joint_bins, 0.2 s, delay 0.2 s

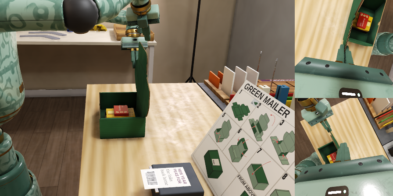R joints 97 11 -77 69 111 -84 7, 604 39 335, 28 44 -85, 94 -30 16, 0. L joints 83 36 -80 69 128 -87 -34, 584 173 184, 2 -46 -89, -100 -3 -1, 3. Torso joints 359. Base. Camera 390 -1024 542, 19 90 -39, 98 -19 4

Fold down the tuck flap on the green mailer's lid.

121 127 128 126 125 132 122 1 127 133 127 137 125 133 136 0 128 128 128 128
